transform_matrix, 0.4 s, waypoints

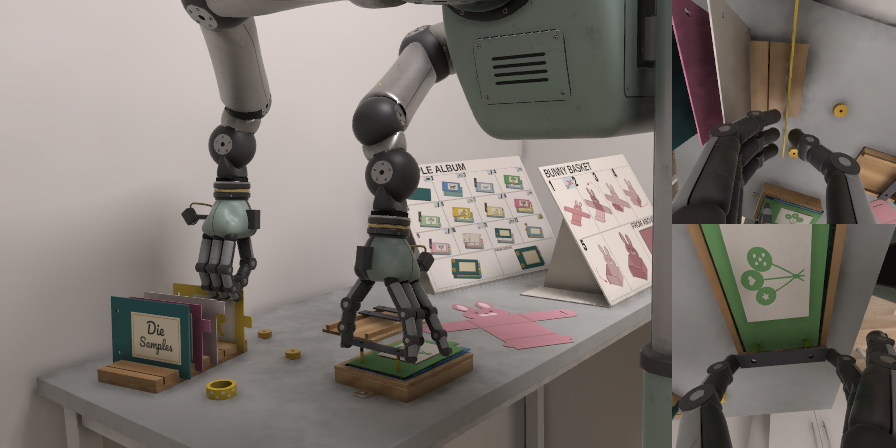R 311 38 67, -2 20 -98, -100 5 3, 98, tips 0 -61 146, 23 93 137, 0 55 149, -23 70 147. L 606 46 110, -1 10 -99, 16 -98 -10, 9, tips 0 14 144, 23 -13 146, 0 -12 146, -23 -13 147. Base. Camera -289 830 376, 64 -76 -14, -77 -64 -4
right matrix: -0.050 -0.999 -0.018 0.311 -0.978 0.046 0.204 0.038 -0.203 0.028 -0.979 0.067; gripper: 0.098; thumb: 0.000 -0.061 0.146; index: 0.023 0.093 0.137; middle: 0.000 0.055 0.149; ring: -0.023 0.070 0.147
left matrix: 0.988 0.156 -0.007 0.606 0.155 -0.982 0.105 0.046 0.009 -0.105 -0.994 0.110; gripper: 0.009; thumb: 0.000 0.014 0.144; index: 0.023 -0.013 0.146; middle: 0.000 -0.012 0.146; ring: -0.023 -0.013 0.147
base: 0.000 0.000 0.000

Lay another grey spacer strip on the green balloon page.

right matrix: -0.050 -0.999 -0.018 0.311 -0.978 0.046 0.204 0.037 -0.203 0.028 -0.979 0.061; gripper: 0.083; thumb: 0.000 -0.056 0.147; middle: 0.000 0.048 0.149
left matrix: 0.988 0.156 -0.008 0.606 0.156 -0.982 0.105 0.046 0.009 -0.105 -0.994 0.110; index: 0.023 -0.012 0.146
